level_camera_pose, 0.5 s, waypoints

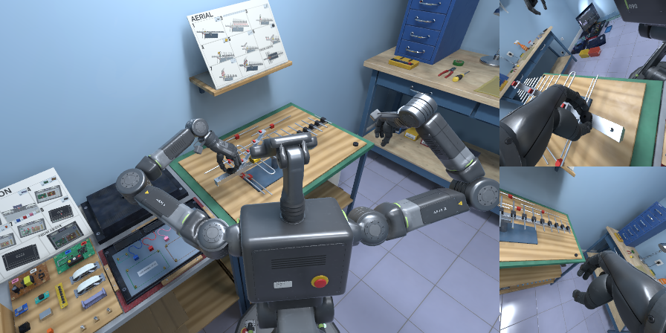R 425 614 818, 0 99 10, 4 -10 99, 28, tips 15 25 124, 24 68 125, 7 68 125, -10 40 66, -21 39 60. L -130 778 880, 0 100 -1, -100 0 4, 20, tips 15 -28 125, 24 -63 125, 7 -64 125, -10 -43 56, -22 -42 51. Base. Camera 1739, -4 66 75, 100 6 0
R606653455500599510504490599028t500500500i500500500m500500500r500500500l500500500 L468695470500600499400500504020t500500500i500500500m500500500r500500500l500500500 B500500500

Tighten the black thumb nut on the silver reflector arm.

R606653454500599510503490599028t500500499l500500501 L468695470499600500411499455028t500504500i500495500m500496500r499501500l501500501
